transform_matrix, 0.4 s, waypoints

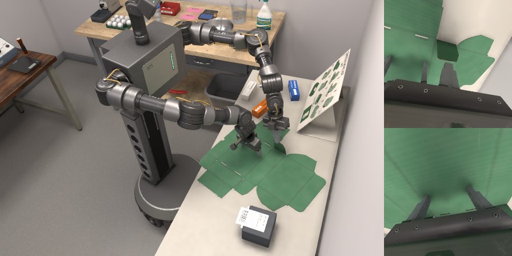R 571 80 17, 3 24 -97, -99 13 0, 90. L 674 135 99, 24 -18 -95, 97 -1 25, 0. Base. Camera 1085 -848 1292, -48 50 -72, 79 61 -11
right matrix: -0.122 -0.992 0.031 0.571 -0.962 0.126 0.242 0.080 -0.244 -0.001 -0.970 0.017; gripper: 0.090
left matrix: 0.056 0.968 0.244 0.674 0.984 -0.011 -0.180 0.135 -0.171 0.250 -0.953 0.099; gripper: 0.000
base: 0.000 0.000 0.000

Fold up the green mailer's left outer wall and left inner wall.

right matrix: -0.123 -0.992 0.033 0.570 -0.962 0.128 0.241 0.081 -0.243 -0.003 -0.970 0.007
left matrix: -0.059 0.966 0.252 0.640 0.996 0.072 -0.043 0.233 -0.060 0.249 -0.967 0.098
base: 0.000 0.000 0.001
